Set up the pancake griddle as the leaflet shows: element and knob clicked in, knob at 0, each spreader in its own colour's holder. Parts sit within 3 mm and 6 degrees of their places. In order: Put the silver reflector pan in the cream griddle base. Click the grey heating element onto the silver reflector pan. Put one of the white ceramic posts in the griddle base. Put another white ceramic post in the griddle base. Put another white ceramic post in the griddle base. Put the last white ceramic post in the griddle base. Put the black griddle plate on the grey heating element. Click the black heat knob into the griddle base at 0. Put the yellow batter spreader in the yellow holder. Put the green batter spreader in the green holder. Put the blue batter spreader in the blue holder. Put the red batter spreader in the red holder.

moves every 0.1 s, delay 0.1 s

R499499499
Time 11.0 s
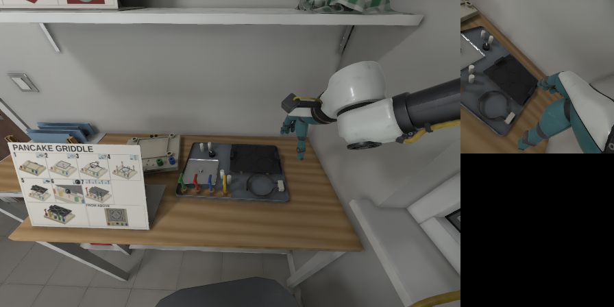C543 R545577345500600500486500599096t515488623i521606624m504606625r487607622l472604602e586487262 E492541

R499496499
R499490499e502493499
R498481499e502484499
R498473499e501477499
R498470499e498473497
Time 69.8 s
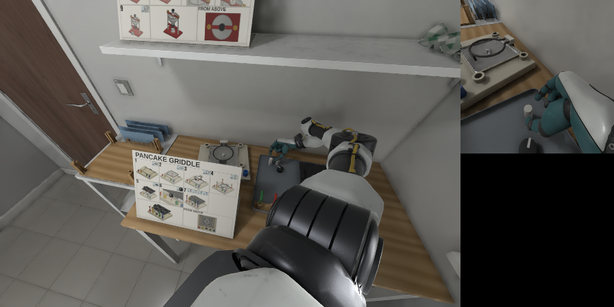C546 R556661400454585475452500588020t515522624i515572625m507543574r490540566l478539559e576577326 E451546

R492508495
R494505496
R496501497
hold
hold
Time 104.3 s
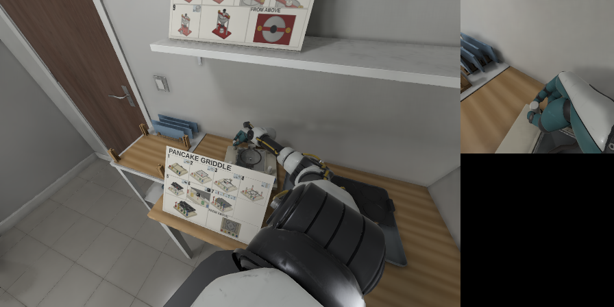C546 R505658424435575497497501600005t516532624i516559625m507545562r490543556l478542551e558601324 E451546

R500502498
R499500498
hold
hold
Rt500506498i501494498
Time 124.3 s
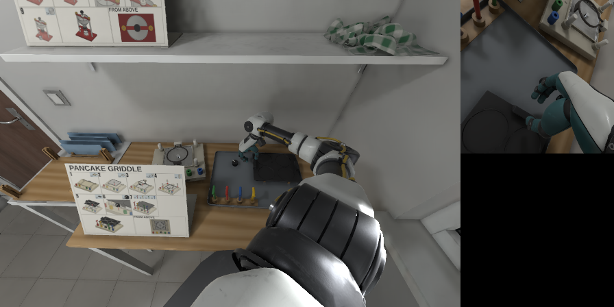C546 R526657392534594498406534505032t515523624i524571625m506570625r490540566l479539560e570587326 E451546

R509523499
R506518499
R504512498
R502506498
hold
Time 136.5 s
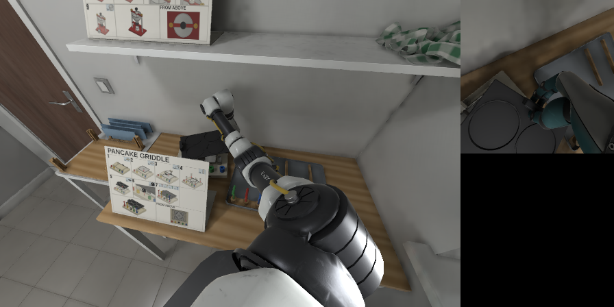C546 R491640412455589490587546520011t515536625i523561626m505561625r490543555l478541551e516599334 E451546

R490504501499517502500
R492508501500514503500
R495513500500508503500
R499515499
R501509499
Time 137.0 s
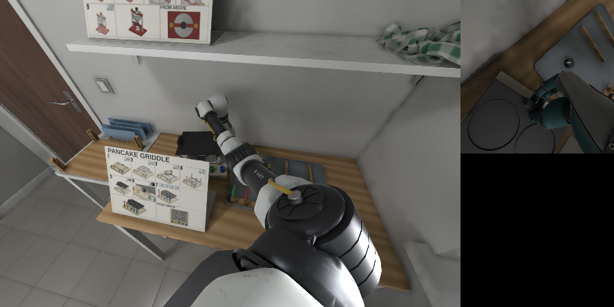C546 R487646413454589500589546499010t514536625i523561626m505561625r490543555l478541551e509597334 E451546

hold
R500496498
hold
hold
R501496498501500503500
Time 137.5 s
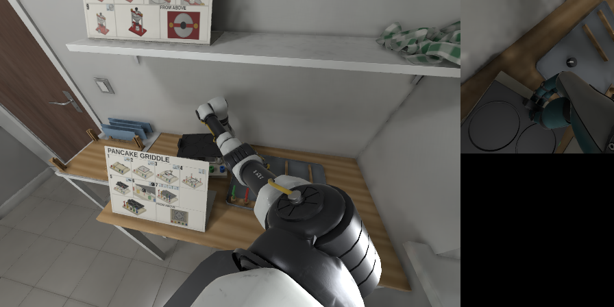C546 R487648413454589500589546500011t513536625i523561626m505562625r490543555l478541551e508597334 E451546

hold
R501497498501501503500
R501499499501501504500
R501500499501501505500
R502501499501501505500
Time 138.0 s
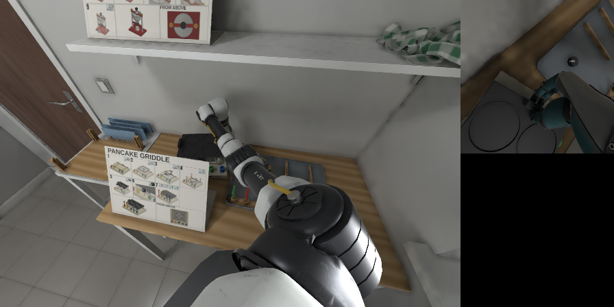C546 R487649414453588502588547499010t513536625i523561626m505562625r490543555l478541551e509598333 E451546

R502500499501501505500
R502500499500501505500
hold
hold
hold
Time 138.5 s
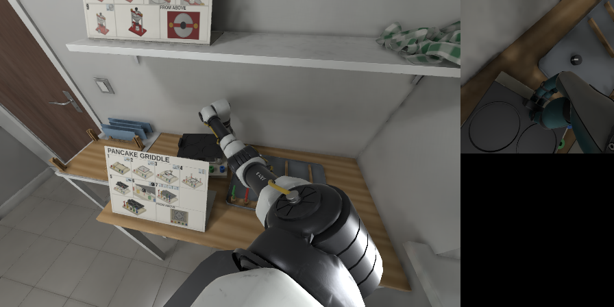C546 R488651414450587503587550498010t513536625i523561626m505562625r490543555l478541551e511599333 E451546

R500497498
R501498498500501504500
R501499499
R501500499500501503500
R500500499t504530487i497479491
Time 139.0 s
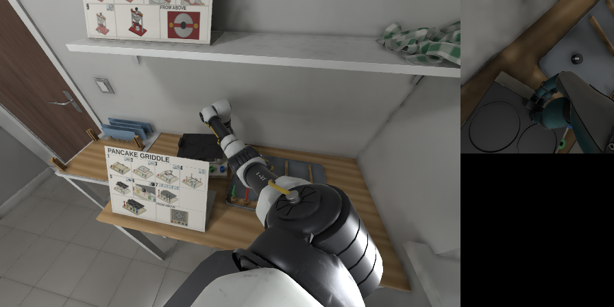C546 R488652414449586503586551497010t513536625i523561625m505562625r490543555l478541551e511599333 E451546

R500500498
R501499498
R501500498
hold
R500498498500500501500
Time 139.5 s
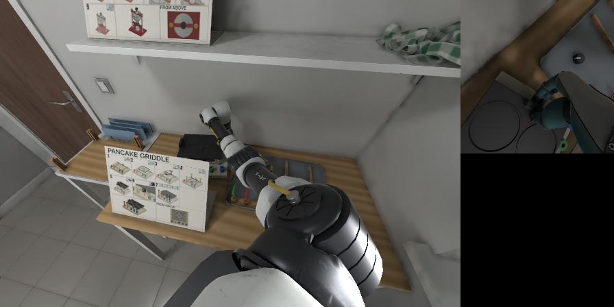C546 R488653414449586503586551497010t513536625i521561625m505561625r490543555l478541551e511599333 E451546

R499497498500500499500
R498497498500500498500
hold
hold
R500497498t503529488
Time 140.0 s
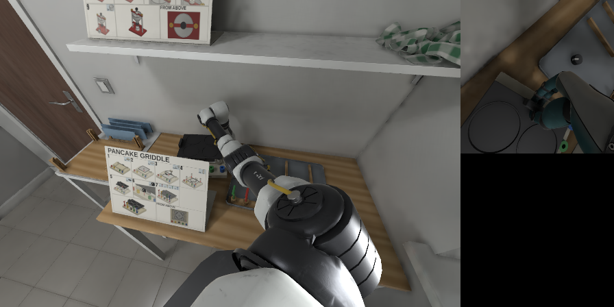C546 R488653414453588503588547497009t513537625i521561625m505561625r490543555l478541551e508598334 E451546

hold
hold
R500497498500500503500
R501497498500500504500
R501498498500499505500
R501498499500498505500
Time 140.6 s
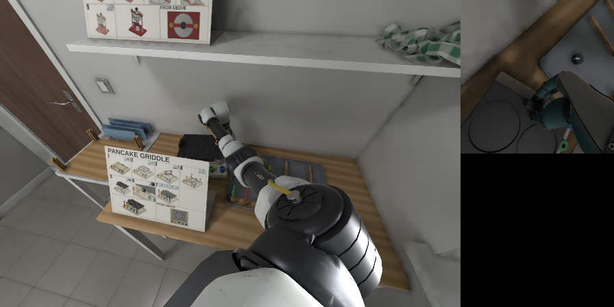C546 R488653414451587503587549497010t513536625i521561625m505561625r490543555l478541551e509598333 E451546

R501498499500497504500
R501498499500497503500
R500497499500497502500
R500497499500496501500
R499497499500497501500
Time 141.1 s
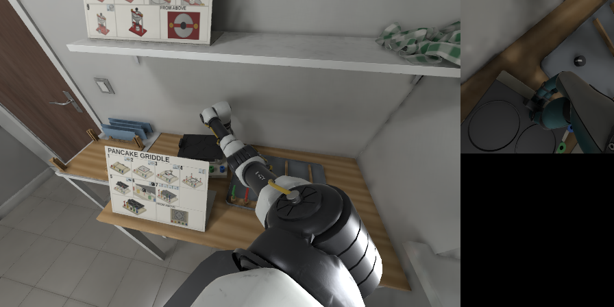C546 R488653415450586501586550501010t513536625i521561625m505561624r490543555l478541551e510598334 E451546

R499497499500498501500
R499497498500501500500
R499497498500502499500
hold
R500497498
